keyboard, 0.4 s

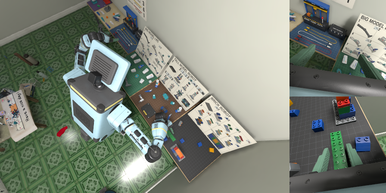R 183 1206 91, 43 64 -63, -83 0 -56, 43. L -320 901 917, 53 58 62, 77 0 -64, 110. Base. Camera 1223, -3 94 35, 100 4 0

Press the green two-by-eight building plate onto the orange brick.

R> x42
